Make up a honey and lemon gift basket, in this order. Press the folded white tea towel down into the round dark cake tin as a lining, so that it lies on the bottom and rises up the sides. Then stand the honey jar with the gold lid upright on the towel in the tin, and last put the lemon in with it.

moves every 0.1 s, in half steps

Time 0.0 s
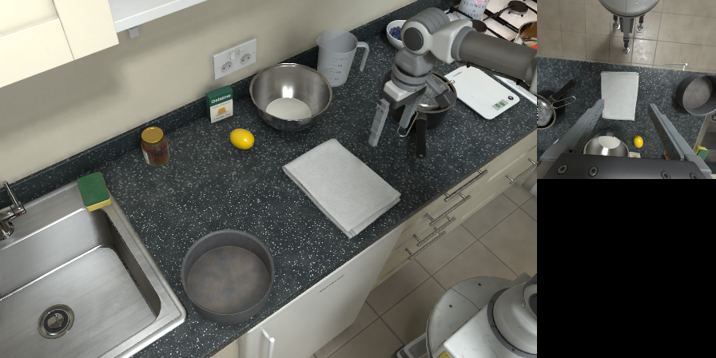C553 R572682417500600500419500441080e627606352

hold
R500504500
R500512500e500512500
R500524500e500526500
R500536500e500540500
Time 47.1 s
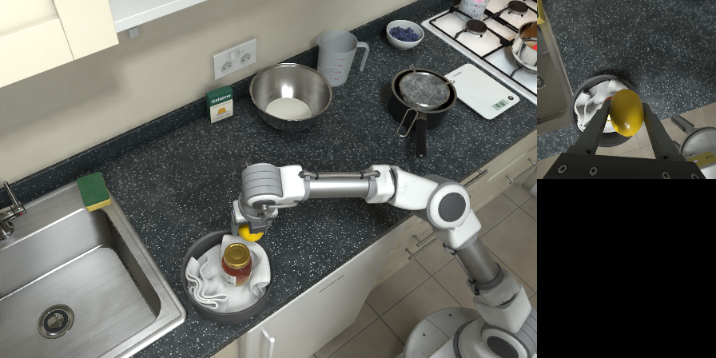C553 R500723378493597522598503519054e589680373

R483512365475526494500
R484526379477524494500
R486552415482518496500
R489574451488510497500
R490586483492506499500e491526527
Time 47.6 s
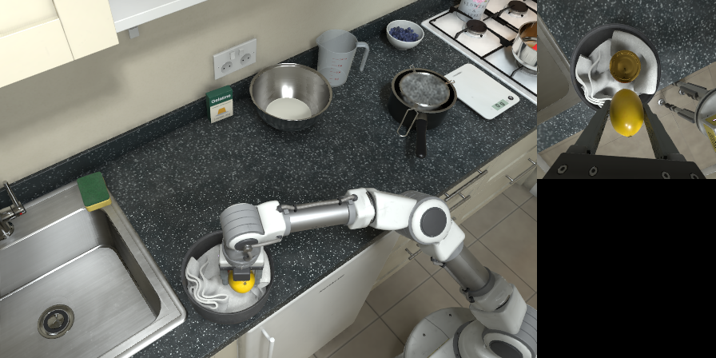C553 R497735355500600507600500503054e580685367

R493586495e495526531
R496572502498502500500
R498556500
R498544500
R498540500
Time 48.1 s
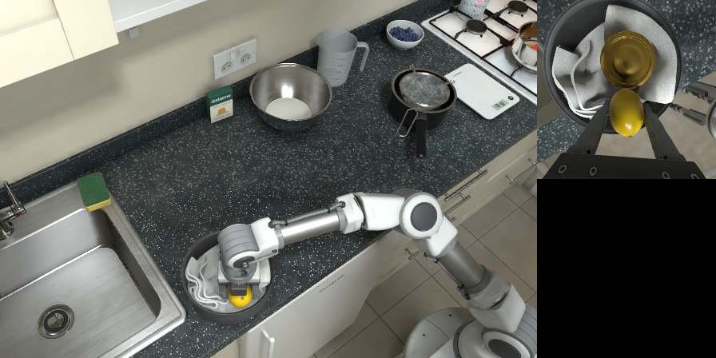C553 R496751355500600506600500502054e579689373

R500536500
R500532500
R500520500
hold
hold
R500502502498500500513
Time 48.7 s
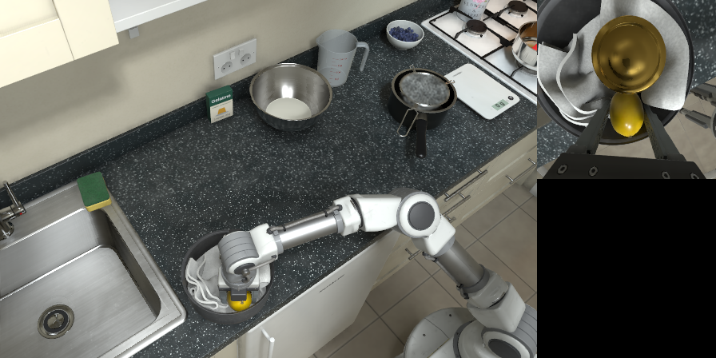C553 R496756355500600506600500502054e578691374

R500494502
R500472502
R500444500
R500422500
R502412498
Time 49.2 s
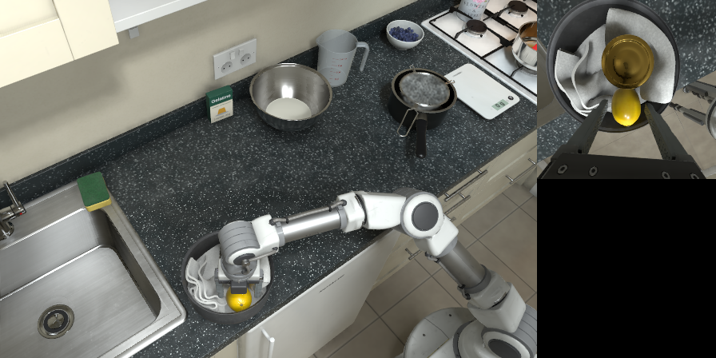C553 R496746355499600505600500502067e579689372

R504408498
R508406499502500504505
R526410498503500512500
R548414493504500524510
R566422494503500532500e627414524
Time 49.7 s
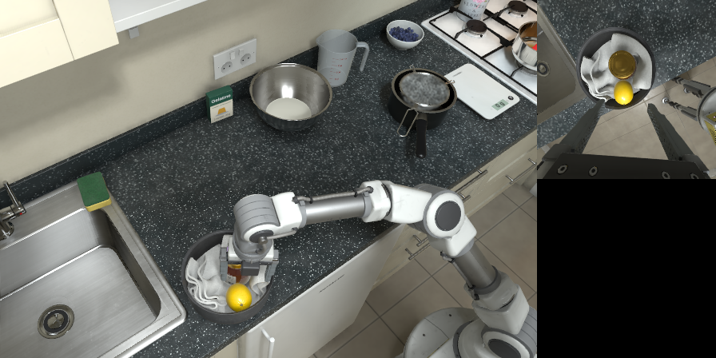C553 R501724355491599507600509502078e588678369

R571430489503500534500e642418515
R559450490504500526500e616438499
R541468492504500518500
R520484496
hold
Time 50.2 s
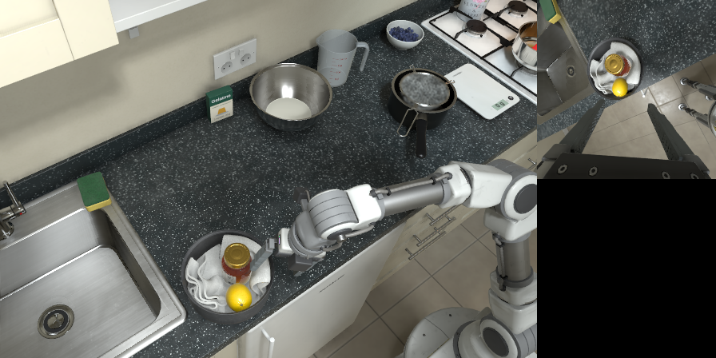C553 R514712353471595510596529502078e613664369

R498500500498500500500
hold
hold
hold
hold
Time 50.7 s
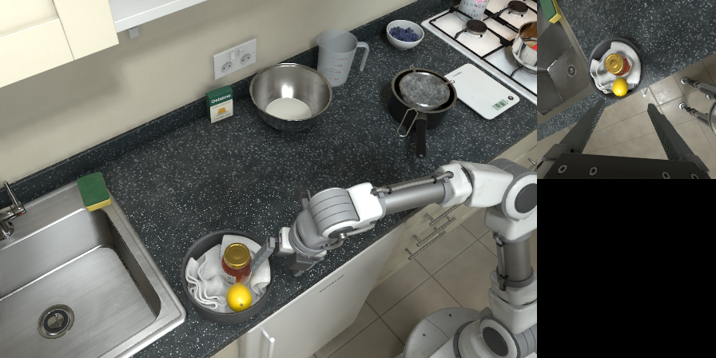C553 R513712353471595509596529502078e614664370

R500500500
hold
hold
hold
hold
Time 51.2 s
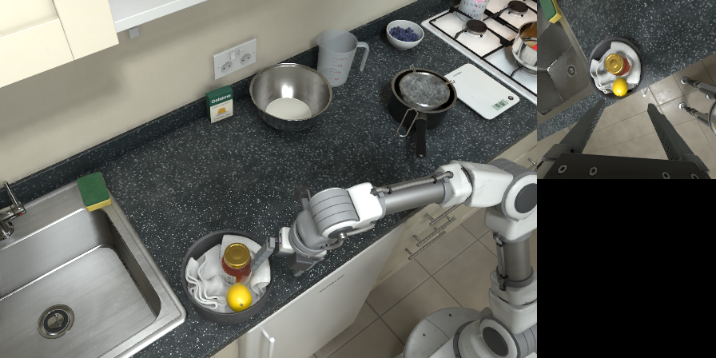C553 R513712353471595509596529502078e614664370

done
